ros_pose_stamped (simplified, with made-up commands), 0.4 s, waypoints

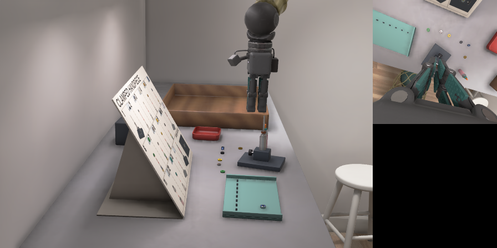R 616 -309 178, 0 -1 -100, -24 -97 1, 8. Camera 1080 918 497, -21 -94 -28, -98 21 2
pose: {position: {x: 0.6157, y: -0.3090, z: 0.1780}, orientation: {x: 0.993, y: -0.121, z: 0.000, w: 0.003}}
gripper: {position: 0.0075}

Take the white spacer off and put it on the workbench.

pose: {position: {x: 0.6666, y: -0.2627, z: 0.1504}, orientation: {x: 0.993, y: -0.121, z: -0.001, w: 0.004}}
gripper: {position: 0.0050}
